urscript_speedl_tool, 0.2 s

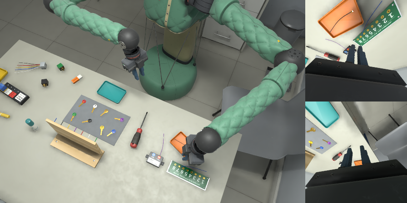R -53 932 638, 18 97 -19, 73 0 68, 24. L 149 998 268, -26 97 -2, 4 0 -100, 10. Camera 1108, 1 88 47, 100 -1 0

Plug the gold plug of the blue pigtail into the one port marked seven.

speedl(in_tool([-0.001, 0.001, 0.000, 0.00, 0.00, 0.00]), a=5) # right
rq_move(198) # right
speedl(in_tool([0.010, -0.042, -0.090, 0.00, 0.00, 0.00]), a=5) # left
rq_move(232) # left
